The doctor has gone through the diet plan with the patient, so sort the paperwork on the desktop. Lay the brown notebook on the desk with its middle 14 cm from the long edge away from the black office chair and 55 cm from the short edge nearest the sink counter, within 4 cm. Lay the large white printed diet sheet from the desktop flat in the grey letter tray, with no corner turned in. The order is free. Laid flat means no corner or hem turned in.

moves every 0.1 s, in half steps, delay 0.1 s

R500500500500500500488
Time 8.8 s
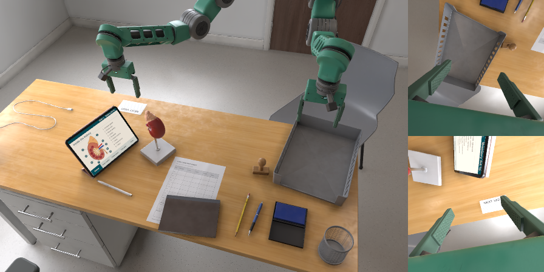C547 R411711509500600500405500530104e483669566 L583694442500600500405500530104e602663529

R500486500
R500462500500500500469
R500436500
R500418500500500500462
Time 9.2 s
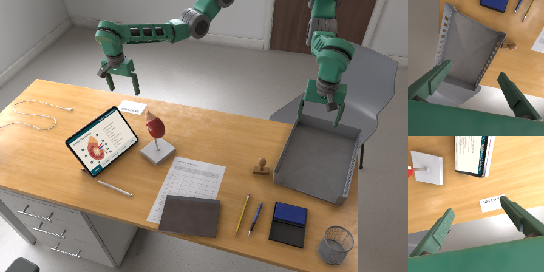C547 R411705509500600500405500530095e482667566 L583694442500600500405500530104e602663529

R500420500e486472489
R500436500e486480489
R500462500e491490492
hold
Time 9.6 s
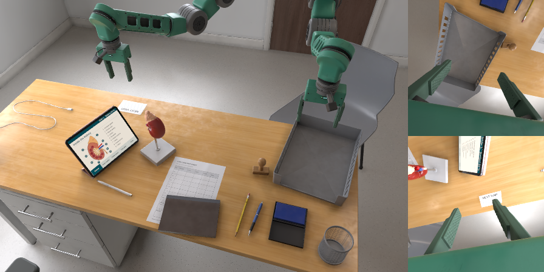C547 R411691509500600500405500530064e480662564 L583694442500600500405500530104e602663529

hold
hold
hold
B500500501
B498498508
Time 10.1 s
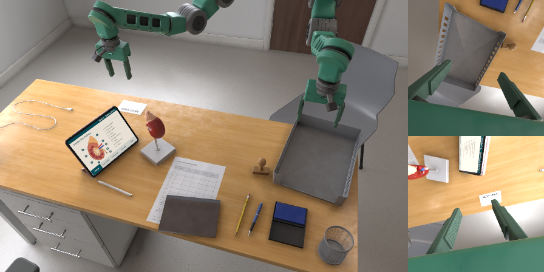C547 R411691509500600500405500530064e480662564 L583694442500600500405500530104e602663529

B496496519
B493493533
B490490546
B487488557
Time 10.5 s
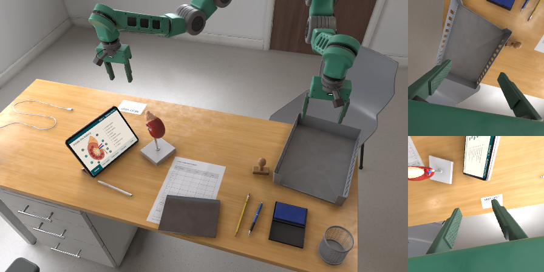C547 R413691500500600500402500522064e477662561 L591694448500600500402500522104e602663537

B485486566
B484484572
B484483576
B484483579
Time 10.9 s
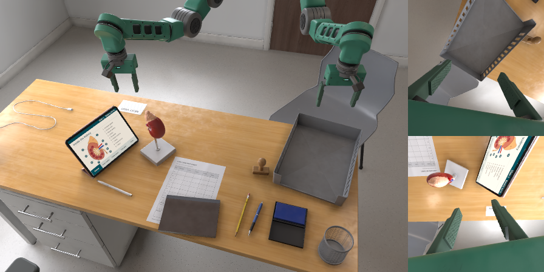C547 R423691482500600500400500502064e473662555 L607694468500600500400500502104e600663556

B483483579
R500500500 B484484574
B485485568
B487487562
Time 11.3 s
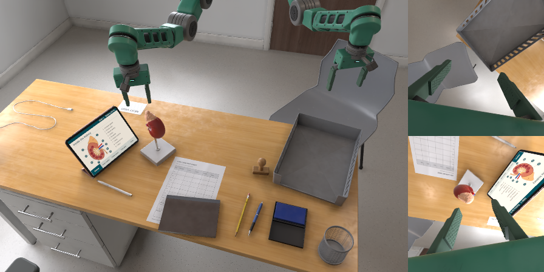C547 R437691465500600500402500479064e470662547 L620694491500600500402500479104e594663576

B489489551
B491492540
B494494527
B497497514
